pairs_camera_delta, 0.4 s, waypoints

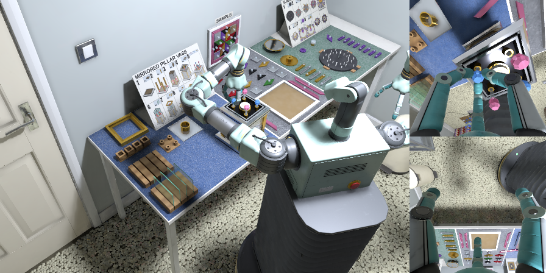R 823 -142 1613, -1 69 73, -98 15 -15, 142, tips 0 -82 147, 71 41 147, -71 41 147. L 132 -166 1675, -2 69 72, 70 -50 50, 19, tips 0 17 147, 15 -9 146, -16 -8 146. Base. Camera 1329, 1 -68 -73

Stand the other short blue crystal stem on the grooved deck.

R: position x=+0 y=+0 z=+0 thumb thumb_x=+0 thumb_y=+0 thumb_z=+0 middle middle_x=+0 middle_y=+0 middle_z=+0 | L: position x=+0 y=+5 z=+5 grip=-15 thumb thumb_x=+0 thumb_y=-6 thumb_z=-2 index index_x=-7 index_y=+4 index_z=-3 middle middle_x=+6 middle_y=+4 middle_z=-3 | base forward=+0 left=+0 turn_left=+0.0
